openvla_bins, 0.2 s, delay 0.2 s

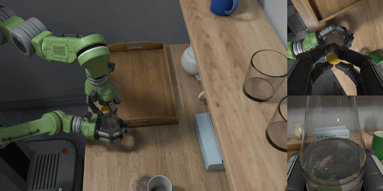R -69 122 963, 100 10 -1, -9 79 -61, 0, tips 18 -6 143, 18 3 143, -18 4 143, -18 -6 143. L -121 46 874, 3 62 78, 93 26 -25, 0, tips 21 -3 141, 18 -7 146, -18 -11 145, -18 8 144. Camera 946, -3 -62 -79

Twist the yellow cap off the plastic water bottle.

128 132 135 128 128 128 0 128 128 128 128 128 128 128 128 128 128 128 128 128 133 134 128 128 128 0 128 128 128 128 128 128 128 128 128 128 128 128
